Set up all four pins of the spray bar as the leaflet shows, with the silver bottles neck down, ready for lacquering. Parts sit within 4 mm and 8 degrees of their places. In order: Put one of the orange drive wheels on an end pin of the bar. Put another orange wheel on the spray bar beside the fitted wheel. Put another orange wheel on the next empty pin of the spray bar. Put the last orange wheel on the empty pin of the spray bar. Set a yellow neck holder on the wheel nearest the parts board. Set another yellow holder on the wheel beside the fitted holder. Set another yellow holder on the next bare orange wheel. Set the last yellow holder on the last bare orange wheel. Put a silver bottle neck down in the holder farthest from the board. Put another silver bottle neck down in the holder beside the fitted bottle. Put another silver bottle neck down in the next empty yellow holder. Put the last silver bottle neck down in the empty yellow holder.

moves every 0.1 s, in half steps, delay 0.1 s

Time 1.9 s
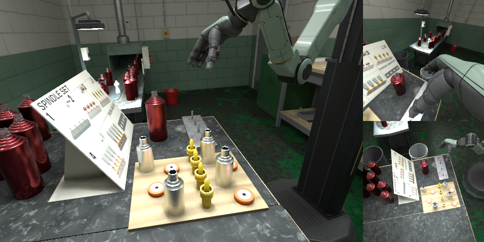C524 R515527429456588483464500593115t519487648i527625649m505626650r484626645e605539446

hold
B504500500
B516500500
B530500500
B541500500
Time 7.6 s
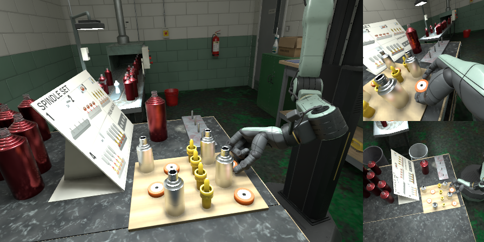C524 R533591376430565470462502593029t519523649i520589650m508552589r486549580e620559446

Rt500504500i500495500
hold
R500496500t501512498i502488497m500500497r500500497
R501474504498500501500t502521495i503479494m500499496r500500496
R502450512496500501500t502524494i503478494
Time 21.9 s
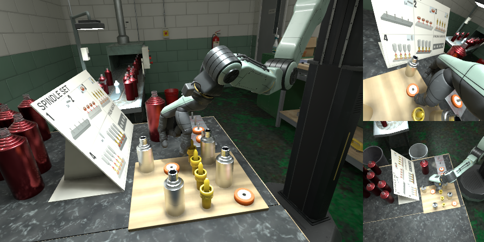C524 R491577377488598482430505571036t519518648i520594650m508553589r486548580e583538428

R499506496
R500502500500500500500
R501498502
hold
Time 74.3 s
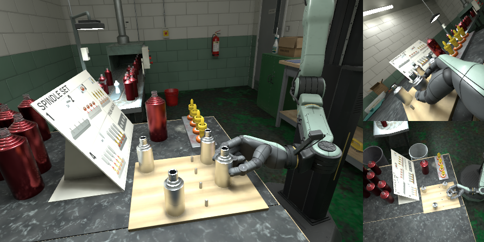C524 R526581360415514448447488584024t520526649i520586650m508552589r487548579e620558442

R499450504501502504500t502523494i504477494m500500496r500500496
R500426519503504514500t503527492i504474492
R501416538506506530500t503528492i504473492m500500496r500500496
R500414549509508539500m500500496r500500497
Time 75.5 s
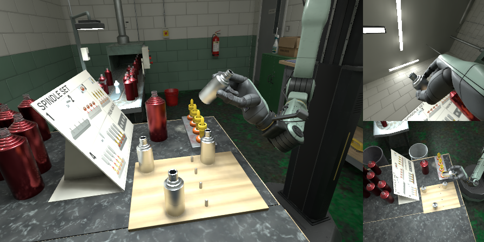C524 R525533388414462466494441581021t519529648i520585650m508553577r487550569e619562456

R495454563528526545500m500501499r500501499
R495460563532526542500
R495468563533528539500
R495474565533528539500
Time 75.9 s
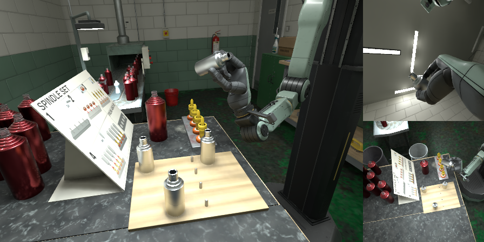C524 R524522402424442471531429563022t519529648i520585650m508554575r487551567e616562461

R495480563534528537500
R496486563537530534500t504527492
R496490561538530531500
R496494563540530529500
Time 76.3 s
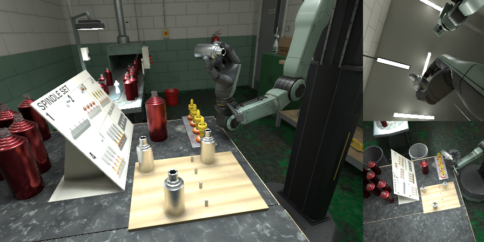C524 R523517416436430469562428532022t519529648i520585650m508554575r487551567e614562467

R496500563541532526500
R496508561542532523500
R497512558543530521500
R498514560544530516500
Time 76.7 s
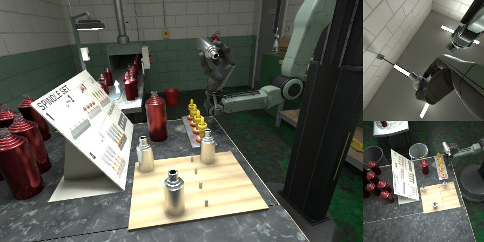C524 R523517430442429460579439493022t520529648i520585650m508554575r487551567e614563473

R500518559545532514500
R501524557546532511500
R499530558546530509500
R499534558547530507500
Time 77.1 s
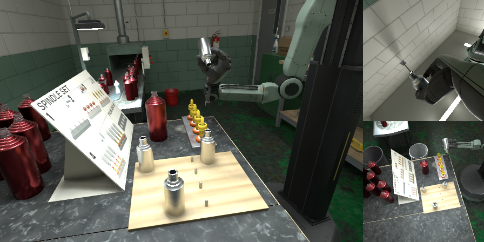C524 R522522443439438451579458455022t520529648i520585650m508554575r487551567e618564478

R501538557547530502500
R501544557548530498500
R501550557549530495500
R498556554548530492500
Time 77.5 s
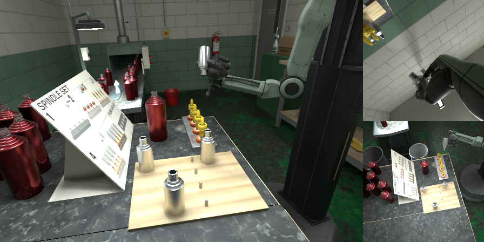C524 R521532456429455446566483427022t520529648i520585650m508554575r487551567e623564479

R494562549547528488500
R480564533538522487500
R460564514528516488500
R454552497518510492500
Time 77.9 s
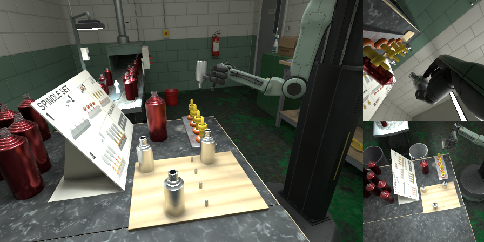C524 R519547466416479451549507413021t520529648i520585650m508554575r487551567e626564479

R457536487
R473518488
R491506493501500497500
hold
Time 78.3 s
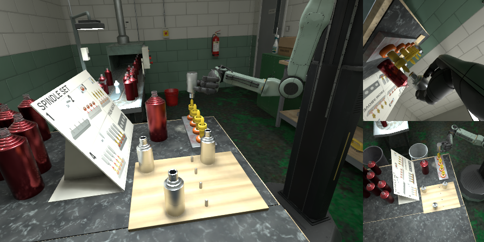C524 R510556465413485453546512412021t520529648i520585650m508554575r487551567e623564480

R502498499
hold
hold
R500502500496500501500
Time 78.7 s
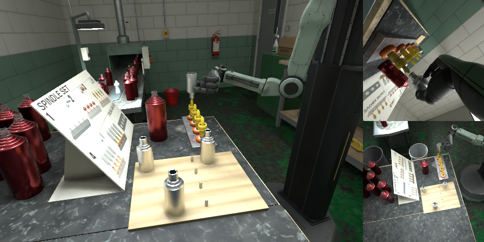C524 R510556464413487453546512412021t520529648i520585650m508554575r487551567e623564480

R500506500492500501500
R500514500
R500522500
R500532500
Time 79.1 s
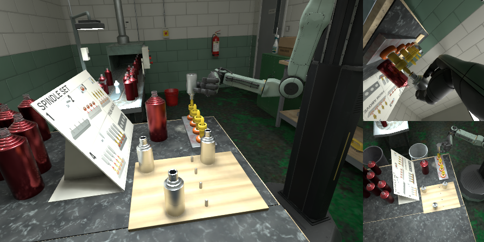C524 R510557465413485454546509411021t520529648i520585650m508554575r487551567e623564480

R500538500t502520495i502479495
R500538500t501507499i501493499
R500534500t500499500i501500500
R500518500i501500500
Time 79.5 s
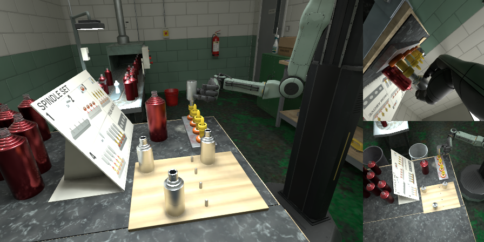C524 R510565465413484454546509411022t520528648i520585650m508554575r487551567e623564480

R500504500i500501500
Rt499500500
Rt500498500i500502500
Rt500493500i500505500m500499504r500499504
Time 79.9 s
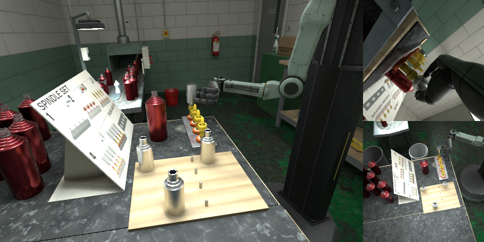C524 R510568465413485454546509411025t520527648i521587650m508554575r487551567e623564480

Rt499493500i499506500m500498508r500498506
Rt499496500i499503500m500499510r500499507
R503498501i499500500m500499508r500499507
R515484507m499500506r500499506
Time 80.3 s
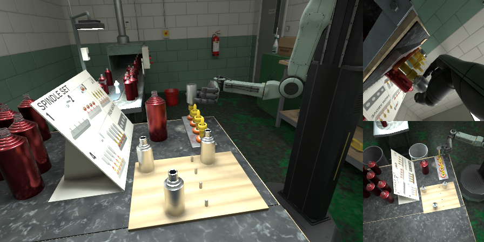C524 R510568465413485454546509411033t520520648i520593650m508552583r487550573e623564480

R531464515498500501500t500499500i500501500
R541442515493498505500t500497500i500503500r500499502
R546426509486494507500m500500501r500500501
R539416495472488512500r500500501
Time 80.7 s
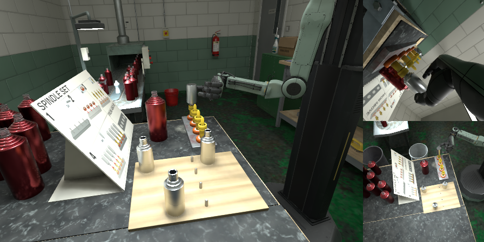C524 R516560467413483453546508411034t519519648i520593650m507552589r487548579e627564479

R524412479462484518500
R511418464453480518500
R502428457446474517500
R501438453445472513500
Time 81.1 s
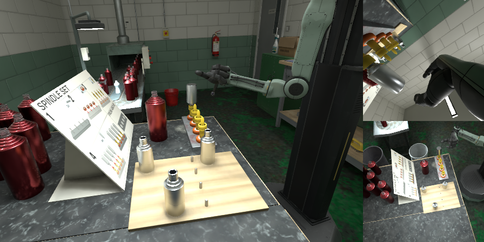C524 R522540463421462451556490417037t519517648i519595650m508552589r487548580e627564478

R501444453446472508500
R501450453444472505500
R501456453446472502500
R501462453446470498500
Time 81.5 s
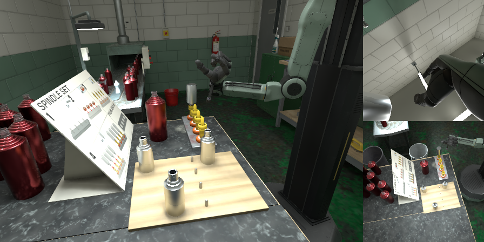C524 R523526453434439457572464441037t519517648i519595650m508552589r487548580e623564478

R500468451447470495500
R502474451448470491500
R504478452449470488500
R506484451452470485500
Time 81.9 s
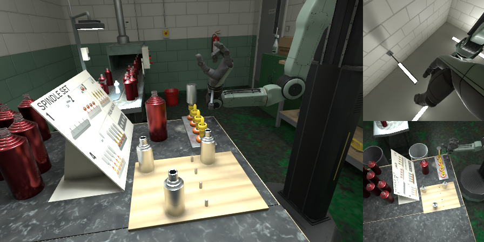C524 R524518444439426470579443478037t519517648i519595650m508552589r487548580e619564475

R506488451454468482500
R507494453453468480500
R505500454454470478500
R507506453457470475500
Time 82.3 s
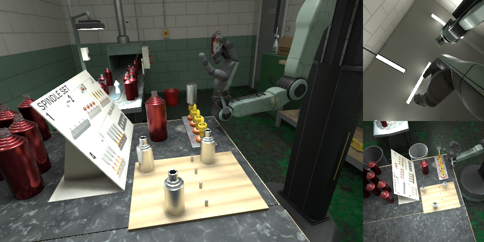C524 R525516433435426483571432520037t519517648i519595650m508552589r487548580e619564471

R508510455458468472500
R508516455460468470500
R508520455459470468500
R508526457463470466500
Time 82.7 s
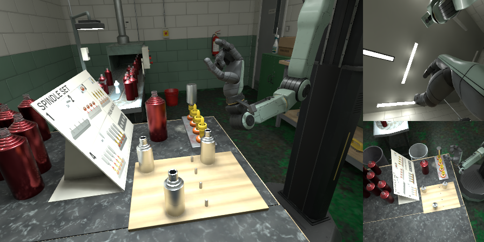C524 R526518423423437488546433558037t519517648i519595650m508552589r487548580e621564468

R506534458464468464500
R506542458465470461500
R506546458467470461500
R506554458468472458500
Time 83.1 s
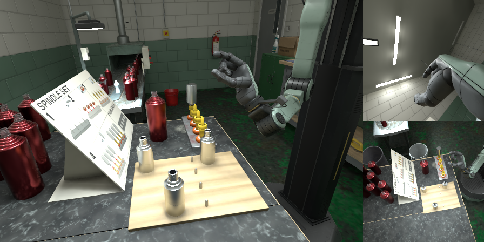C524 R527527413412456484512445583037t519517648i519595650m508552589r487548580e625564467

R506560458470472456500
R504568456472472455500
R504576456475474452500
R504584458477478451500
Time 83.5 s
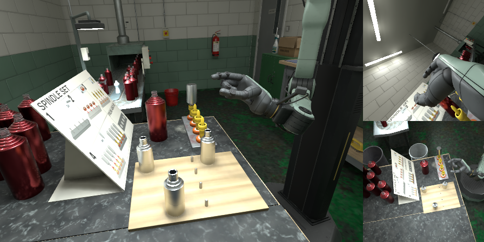C524 R529541403406481471478468592037t519517648i519595650m508552589r487548580e628564468

R503590459479480452500
R501594466484484461500
R502592474489488470500
R501578485495494480500
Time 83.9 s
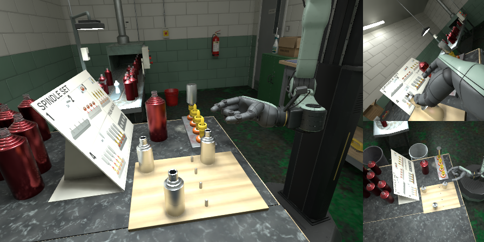C524 R529562393410507458457494590037t519517648i519595650m508552589r487548580e629564469

R501556496499498492500
R500530500
hold
hold
